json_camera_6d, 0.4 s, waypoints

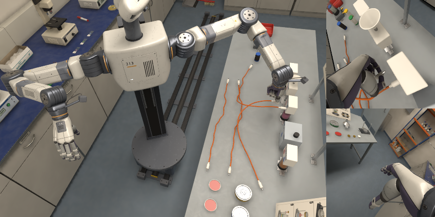R -355 150 962, 10 61 79, 20 76 -62, 96, tips 15 -12 123, 21 106 124, 4 106 125, -13 107 122, -28 104 102. L 612 -30 1262, 3 89 45, -33 43 -84, 2, tips 18 -34 106, 18 -57 108, 6 -45 63, -10 -43 56, -22 -42 51. Base. Camera 1928, -10 -61 -78
{"right": {"position": [-0.355, 0.150, 0.962], "rotation": [0.975, -0.218, 0.046, 0.200, 0.761, -0.617], "gripper": 0.096, "thumb": [0.015, -0.012, 0.123], "index": [0.021, 0.106, 0.124], "middle": [0.004, 0.106, 0.125], "ring": [-0.013, 0.107, 0.122], "little": [-0.028, 0.104, 0.102]}, "left": {"position": [0.612, -0.030, 1.262], "rotation": [0.943, 0.126, -0.308, -0.331, 0.434, -0.838], "gripper": 0.002, "thumb": [0.018, -0.034, 0.106], "index": [0.018, -0.057, 0.108], "middle": [0.006, -0.045, 0.063], "ring": [-0.010, -0.043, 0.056], "little": [-0.022, -0.042, 0.051]}, "base": [0.000, 0.000, 0.000]}

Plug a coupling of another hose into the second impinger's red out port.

{"right": {"position": [-0.355, 0.150, 0.962], "rotation": [0.975, -0.218, 0.047, 0.200, 0.761, -0.617], "gripper": 0.096, "thumb": [0.015, -0.012, 0.123], "index": [0.021, 0.106, 0.124], "middle": [0.004, 0.106, 0.125], "ring": [-0.013, 0.107, 0.122], "little": [-0.028, 0.104, 0.102]}, "left": {"position": [0.613, -0.030, 1.262], "rotation": [0.939, 0.126, -0.321, -0.343, 0.430, -0.835], "gripper": 0.000, "thumb": [0.019, -0.040, 0.103], "index": [0.019, -0.051, 0.104], "middle": [0.006, -0.044, 0.064], "ring": [-0.010, -0.043, 0.056], "little": [-0.021, -0.042, 0.051]}, "base": [0.000, 0.000, 0.000]}
